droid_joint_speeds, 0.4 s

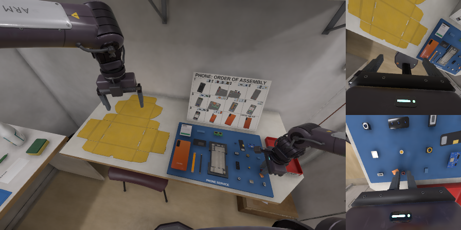R joints 104 85 -141 100 -53 -5 -148, 338 -475 29, 0 0 -100, 94 -34 0, 18. L joints 133 15 -131 88 -65 42 156, 536 111 338, 0 0 -100, 0 -100 0, 110. Torso joints 851. Base. Camera 135 -13 701, 67 -9 -74, -13 -99 0

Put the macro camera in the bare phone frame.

[0.00, 0.00, 0.00, 0.00, 0.00, 0.00, 0.00, 0.92, 0.00, 0.00, 0.00, 0.00, 0.00, 0.00, 0.00, 0.00, 0.000, 0.000, 0.000, 0.000]
